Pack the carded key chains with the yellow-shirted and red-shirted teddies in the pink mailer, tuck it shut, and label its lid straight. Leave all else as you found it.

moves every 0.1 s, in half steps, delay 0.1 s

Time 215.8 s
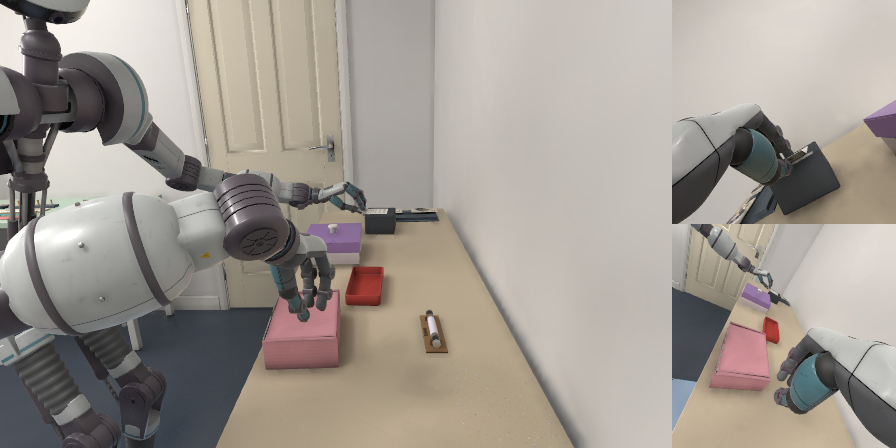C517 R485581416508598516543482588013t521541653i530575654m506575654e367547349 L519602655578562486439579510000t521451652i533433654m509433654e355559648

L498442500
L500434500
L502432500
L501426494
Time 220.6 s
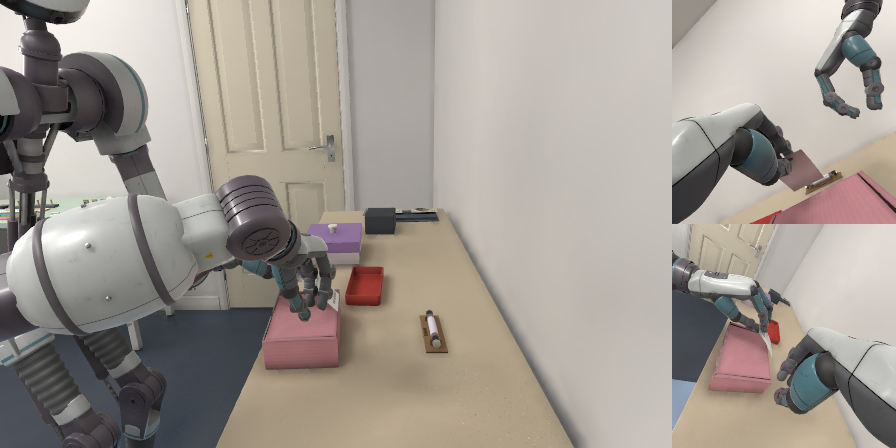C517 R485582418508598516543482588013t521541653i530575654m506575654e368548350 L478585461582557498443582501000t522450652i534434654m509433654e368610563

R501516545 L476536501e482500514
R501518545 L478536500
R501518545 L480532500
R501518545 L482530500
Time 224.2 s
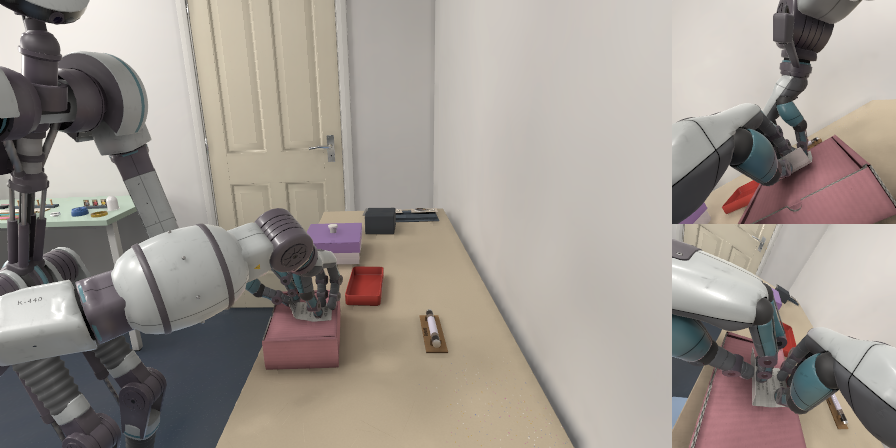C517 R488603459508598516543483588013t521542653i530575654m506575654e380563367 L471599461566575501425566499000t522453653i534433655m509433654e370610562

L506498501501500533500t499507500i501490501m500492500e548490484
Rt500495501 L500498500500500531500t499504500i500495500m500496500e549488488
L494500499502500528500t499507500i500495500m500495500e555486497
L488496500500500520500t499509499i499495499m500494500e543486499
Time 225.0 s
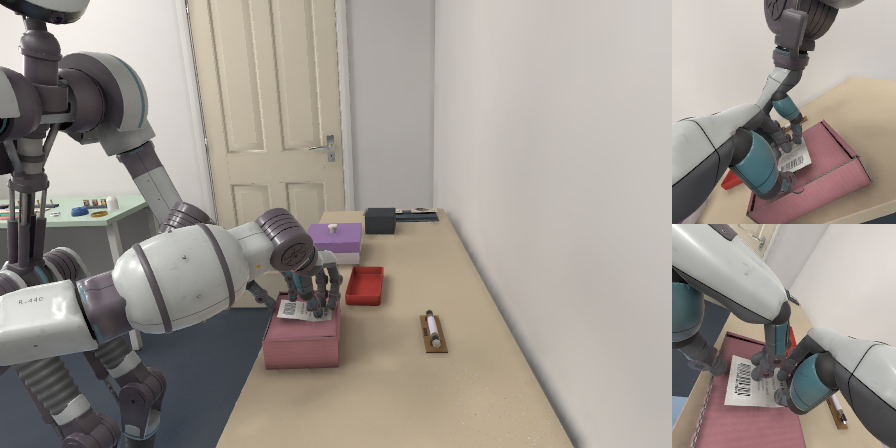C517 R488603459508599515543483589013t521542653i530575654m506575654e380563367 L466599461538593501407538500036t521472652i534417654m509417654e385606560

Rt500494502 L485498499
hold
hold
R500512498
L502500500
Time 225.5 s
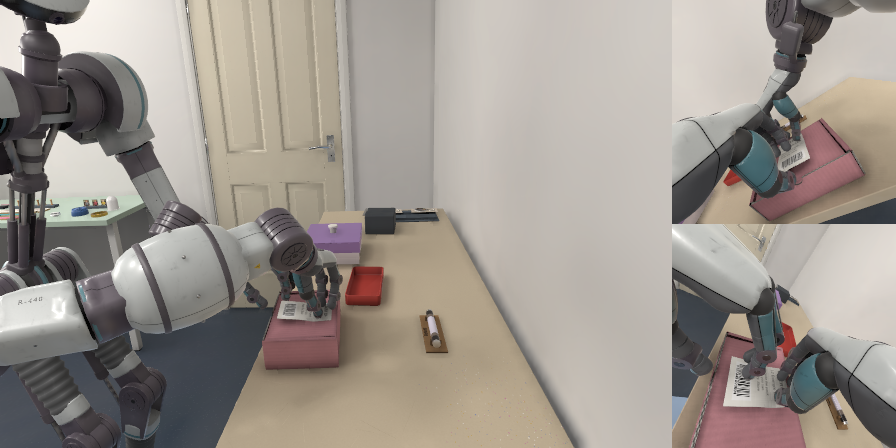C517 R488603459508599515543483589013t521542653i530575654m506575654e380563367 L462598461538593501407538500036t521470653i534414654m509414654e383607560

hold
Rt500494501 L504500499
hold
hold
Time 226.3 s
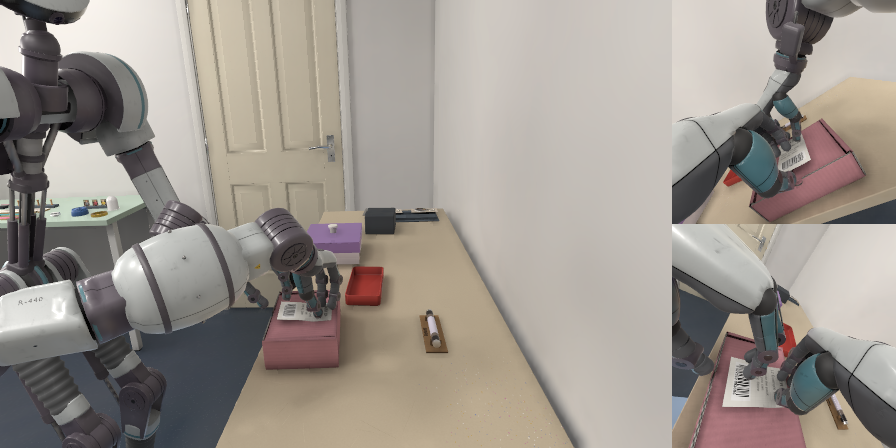C517 R488603459508598515543483589013t521541653i530575654m506575654e380563367 L463598461538593501407538500036t521470653i534414654m509414654e383607560

L506480560500546502500t500491500i500508500m500508500e527464641
Rt500493502 L515480573498558500500t500495500m500510500e541442679
L524486567498562500500t500496500i500505500m500504500e547422682
L533498552498562502500t500497500i500504500m500504500e553406671
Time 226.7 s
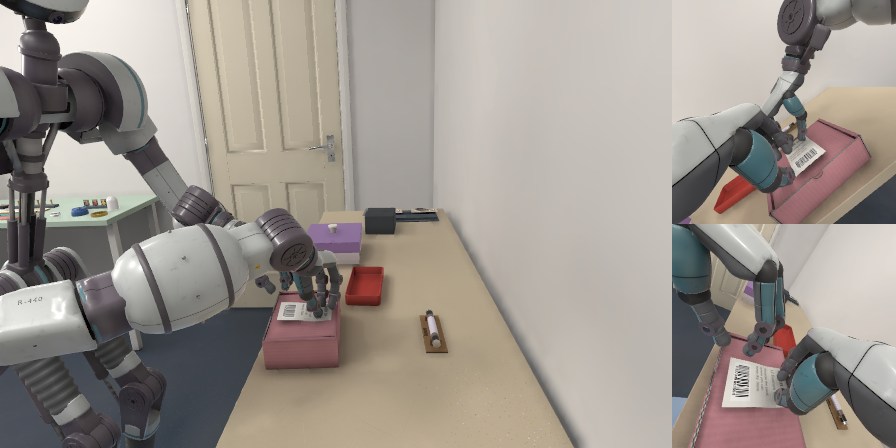C517 R488603459508598516543483588014t521541653i530575654m506575654e380563367 L464595471536593490412538529020t522463653i534422655m509423654e388600582

Rt500494502 L544500544498562502500t500496500
L547508541496562503500t500499500i500501500m500501500
L547512539496560503500t500495498i499503499m500503499
L533526530496542503500t500499500i500501500m501500500
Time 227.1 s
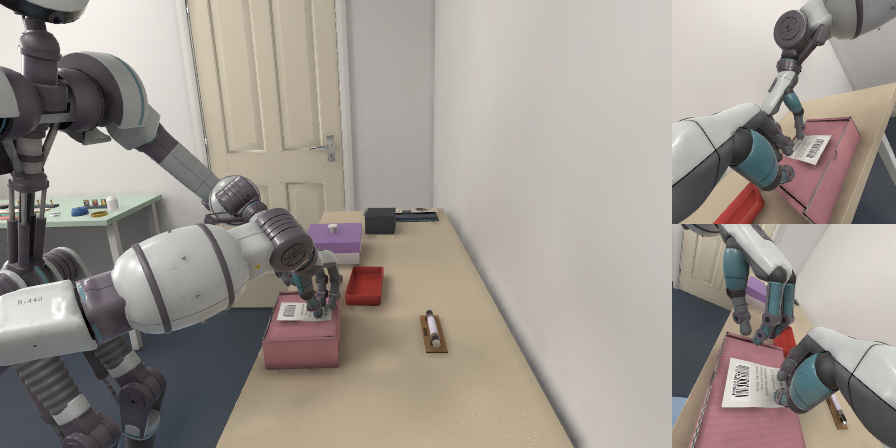C517 R488603459508598516543483588013t522542653i530575654m506575654e380562367 L472595479528593476432537563015t522460653i534425655m509425654e399580613

L520538516496522503500t500497500i500502500m500501500
L505540503t500495499i500502499m500502499
L504526501t500501500i500499500m500499500
L502514500
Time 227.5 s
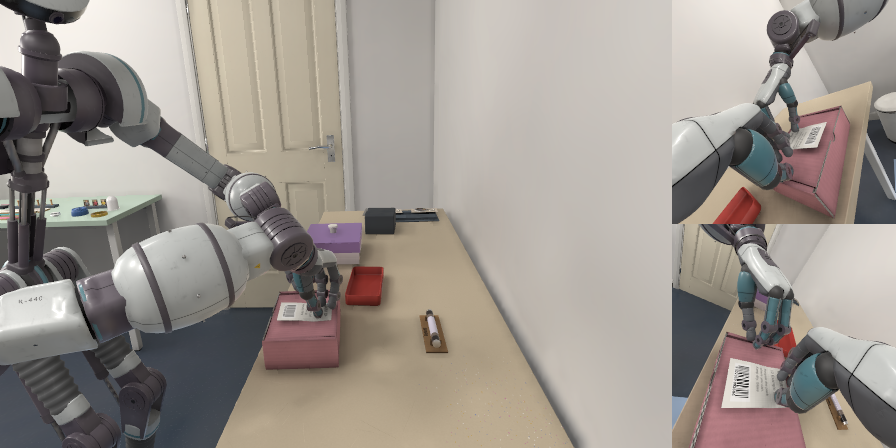C517 R488603459508598515543483589013t521542654i530575654m506575654e380562367 L475602482524593471442538572008t522456652i533428654m509427654e404568623

Lm500498501
hold
L500502500
hold
L502504500
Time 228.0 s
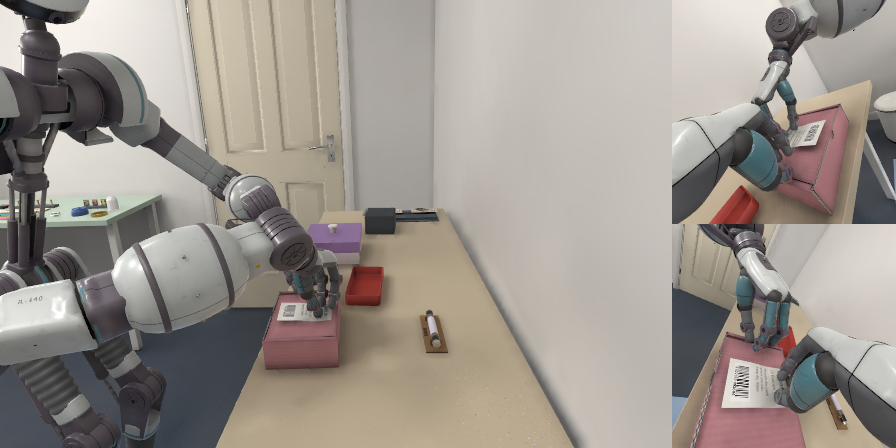C517 R488603459508598515543483589013t521542654i530575654m506575654e380562367 L475603482523593471442538572014t521459653i534425654m509425654e403569623

Rt499493501 L502508500
hold
Lt500500501
Rt500493501 Lt500501501
hold
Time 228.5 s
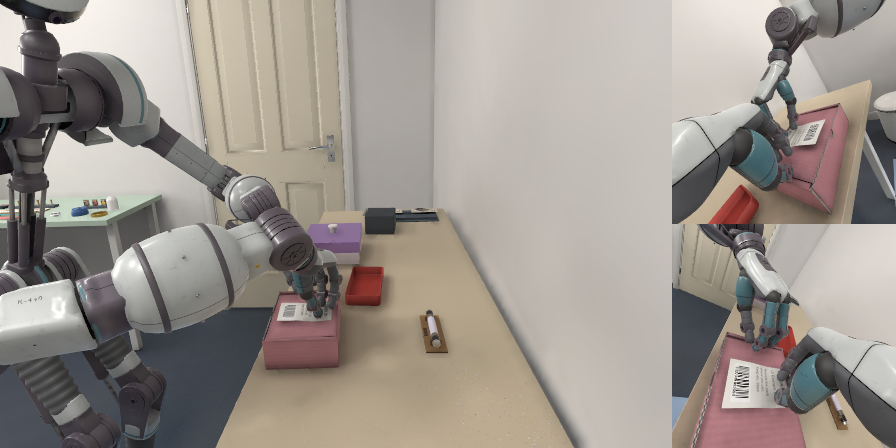C517 R487603459508598515543483589013t521541653i530575654m506575654e380562367 L475603482523593471442538572012t521458652i534425654m509425654e403569623

Lt500502501
R489510498
R477508499 Lt500503501
R465508499
R459508500
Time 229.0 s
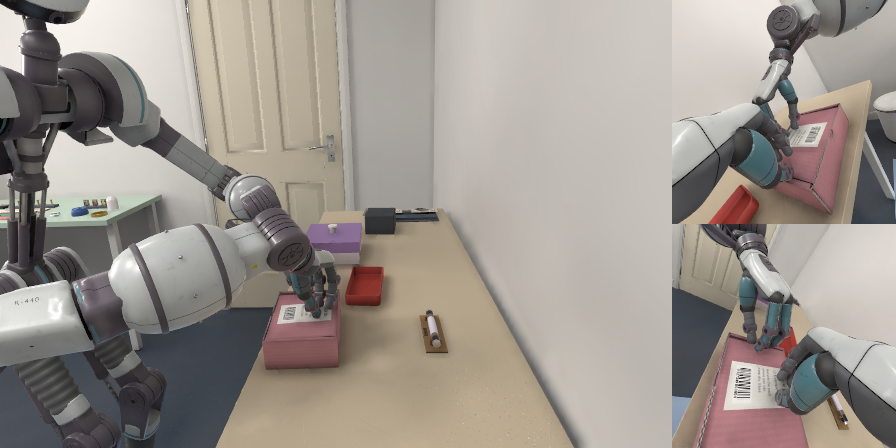C517 R486603459508599515543483588014t520541653i530575654m506575654e378563366 L475603482523593471442537572012t522457653i534425654m509425654e403569623

R457510501t502494501
R457510501t503495501 Lt500503500
R456510503
R456510503t504496502 Lt500504500
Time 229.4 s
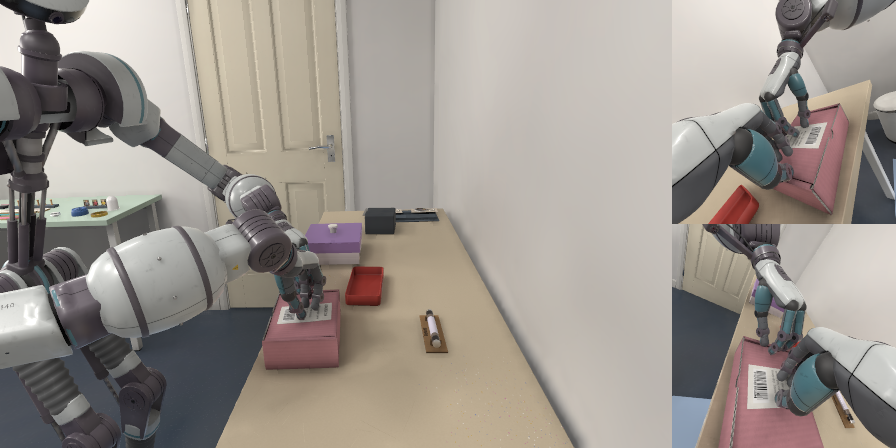C517 R477603459508598515543483588016t519539653i530575654m506575654e372563363 L475603482523593471442537572012t521458653i534425654m509425654e403569623

R456510503
R460510502t504497501 Lt499504501
R471510500t504497501
hold
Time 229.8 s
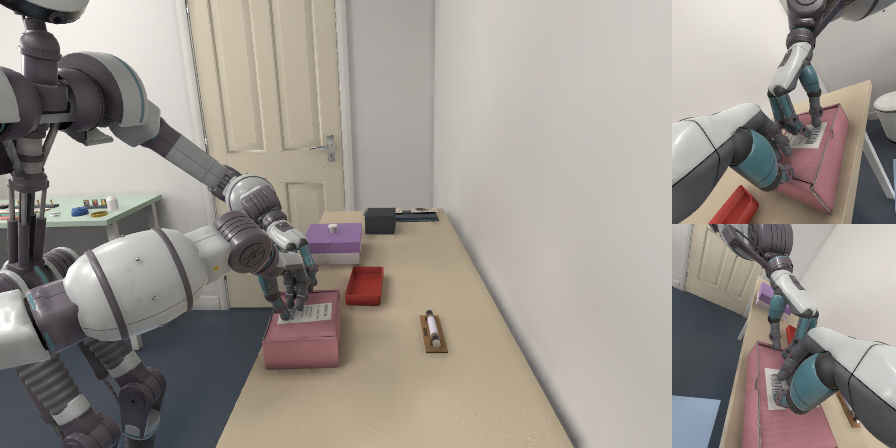C517 R469604459508598515543483589015t521540654i530575654m506575654e366563360 L475603482523593471442538572013t521459653i534425654m509425654e403569623

hold
hold
R497484496t503497501 L501484504
R496460491t503495501i500502500m500502500 L500460508t500507502i500497500m500498500
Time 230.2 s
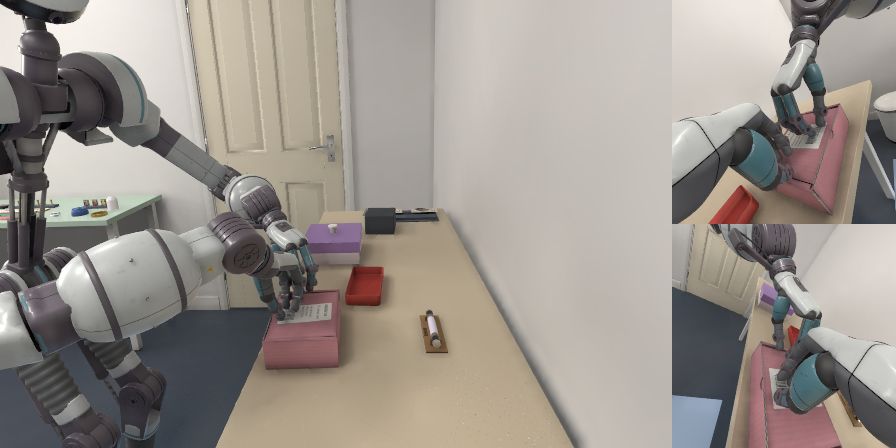C517 R468604459508598515543483588014t522540653i530575654m506575654e365563359 L475603482523593471442538572013t521459653i534425654m509425654e403569623

R489442478t500494500i500505500m500505500 L491440516t500509501i500494500m500494500
R476446464t498494499i500509500m500509500 L477442525t501508500i500491500m500491500
R466454454t497492499i500511500m500510500 L464446534t500508499i500489500m500489500
R463458446t498491499i500511500m500511500 L457450537t500508499i500489500m500489500
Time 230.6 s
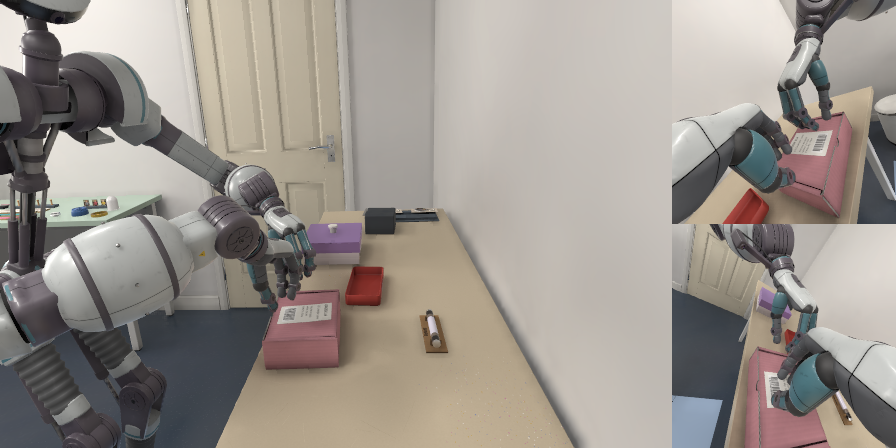C517 R465594455508598515543483588026t524534654i530580654m506580654e363559355 L473593485524593471442538572027t521467654i534420654m509420654e404564627

R460462445t499490500i500511500m500511500e454458456 L453452540t500510499i500489500m500489500e484450550
R460462443t500489500i500511500m500511500 L455452540t500511500i500489500m500489500
R460460443t500489500i500511500m500511500 L455452542t500511500i500489500m500489500
R462460442t500488500i500511500m500511500 L455452540t500512500i500488500m500489500
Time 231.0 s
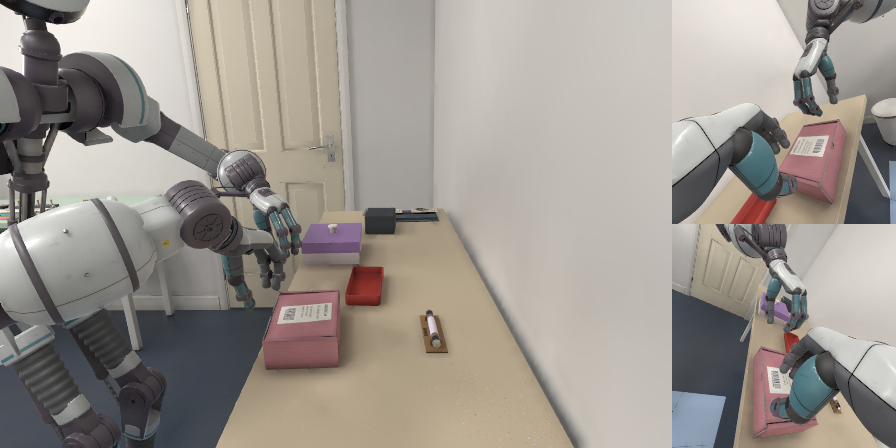C517 R457586444508598516543482588051t522523653i530594654m506594654e354551346 L464583493524593470442538572052t521478653i534406654m509406654e400554637

R460462445t500488500i500511500m500511500 L453452540t500512500i500488500m500489500
R463464448t500488500i500511500m500511500 L462458534t500512500i500489500m500489500
R477478466t500488500i500511500m500512500 L478478521t500511500i500489500m500488500
Rt500489500i500511500m500512500 L493494507t501511500i500489500m500488500
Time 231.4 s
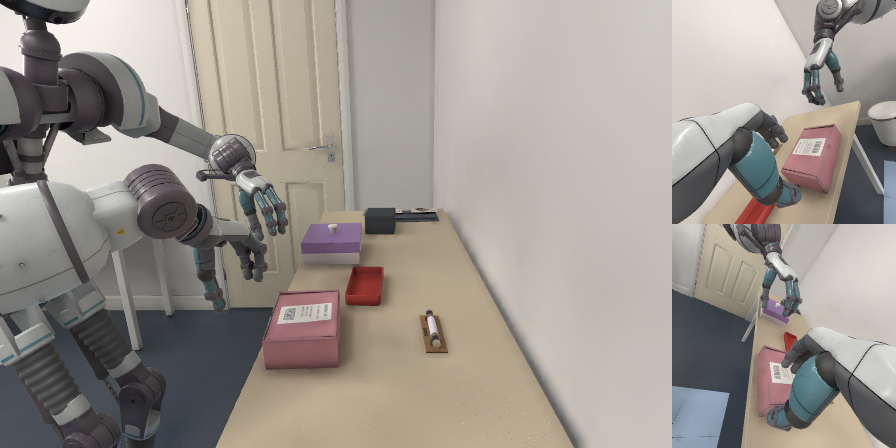C517 R449577432508598516543482588079t521508654i530607655m506607655e343542339 L454573501524593471442538572080t521492653i534391654m509392654e395542647

R502504500t500489500i500511500m500512500 Lt501511500i500489500m500489500
Rt500489500i500511500m500511500 Lt500511500i500489500m500489500
R500500500t500489499i500510500m500511500 Lt500511499i500491500m500489500
Rt500492498i500507499m500508500
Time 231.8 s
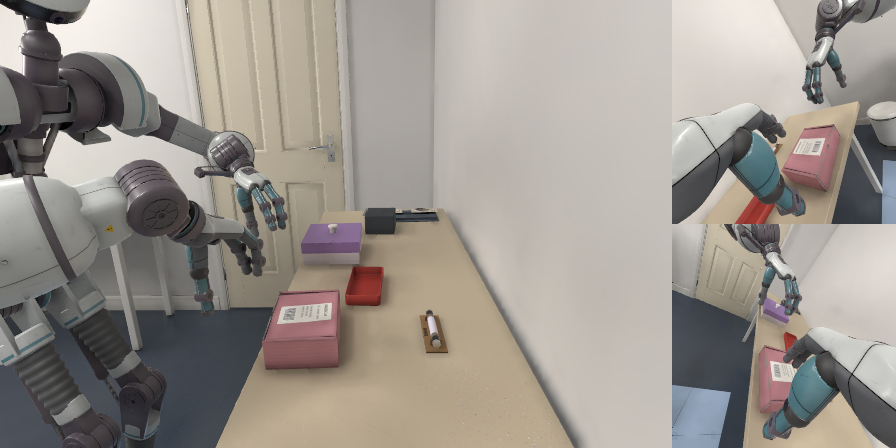C517 R449577431508598516543483588108t521494654i530622655m506622655e342541338 L454572502523593471442538572109t522507653i534377655m509378655e395541648

R496500499t500496499 Li500497499
hold
L500502500
R500500500
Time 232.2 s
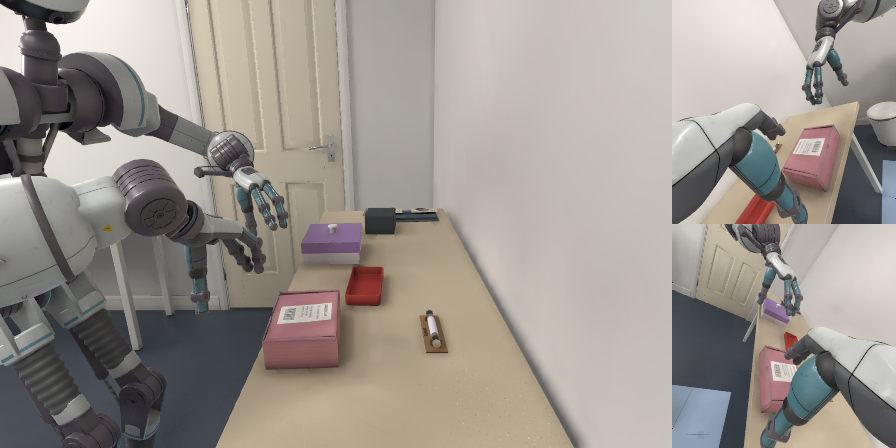C517 R448576431508598516543483589119t521486652i530629654m506630655e341540338 L453572502523593471442538572119t521513652i534373655m509370655e395541648

hold
hold
hold
hold
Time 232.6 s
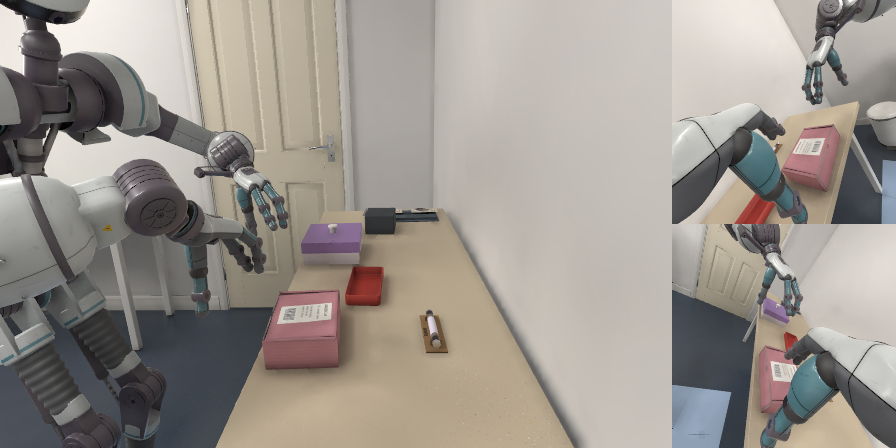C517 R448576431508598516543483589119t521486652i530629654m506630655e341540338 L453572502523593471442538572119t521513652i534373655m509370655e395541648

hold
hold
hold
hold
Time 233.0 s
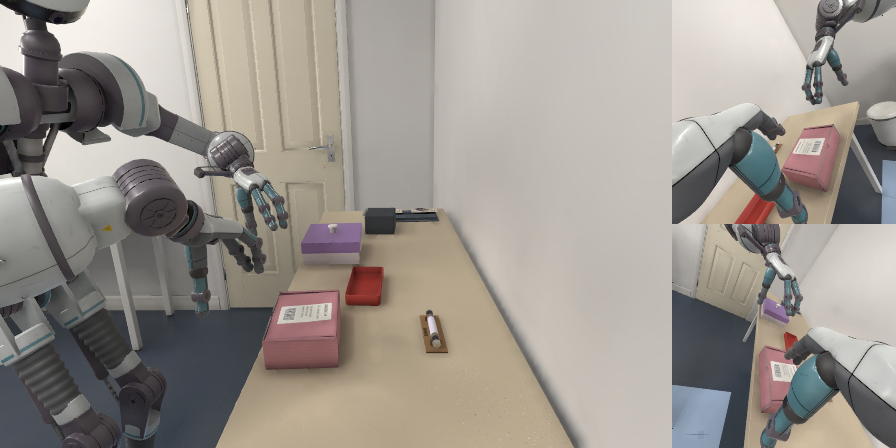C517 R448576431508598516543483589119t521486652i530629654m506630655e341540338 L454572502523593471442538572119t521513652i534373655m509370655e395541648

done
